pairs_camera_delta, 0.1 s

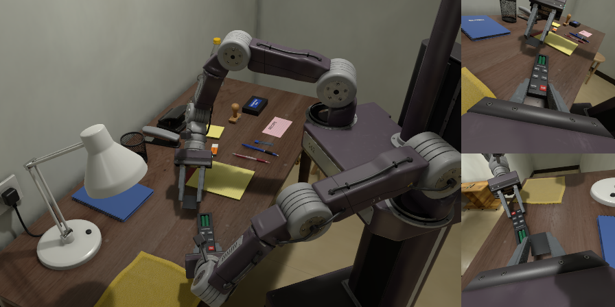R -120 132 1246, -7 97 -23, -100 -6 5, 42. L -63 260 1139, -9 -8 99, 99 -6 8, 43. Camera 918, 1 -79 -61

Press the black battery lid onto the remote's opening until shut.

R: position x=+33 y=+14 z=-18 rotation rx=+0.0 ry=-6.3 rz=-4.9 grip=-5 | L: position x=+0 y=+0 z=+0 rotation rx=+0.0 ry=-0.1 rz=+0.0 grip=-6
